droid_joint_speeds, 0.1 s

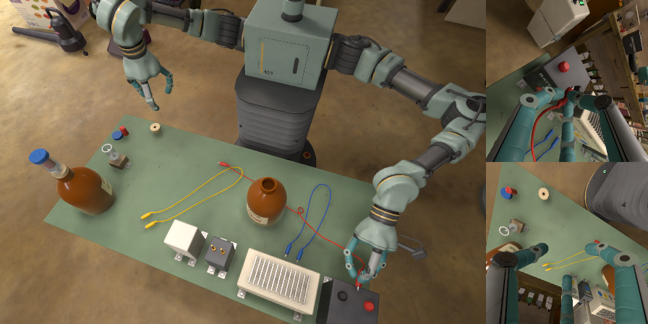R joints 131 55 -100 105 -111 134 92, 408 -308 311, 0 0 -100, 0 100 0, 66, tips 0 -41 147, 35 20 146, -35 21 147. L joints 103 60 -110 100 64 -51 -107, 670 373 164, 80 -1 -60, 60 0 80, 9, tips 0 9 145, 13 -6 146, -13 -6 147. Torso joints 246. Base. Camera 828 139 850, -47 -20 -86, -34 94 -3

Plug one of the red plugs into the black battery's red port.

[0.00, 0.00, 0.00, 0.01, 0.00, 0.00, 0.00, 0.54, 0.000, 0.000, 0.000, 0.000, 0.000, 0.000, 0.000, 0.000, 0.000, -0.12, -0.04, 0.01, -0.08, -0.13, 0.10, 0.04, 1.00, 0.000, 0.000, 0.000, 0.000, 0.000, 0.000, 0.000, 0.000, 0.000, 0.000, 0.000, 0.000, 0.00]
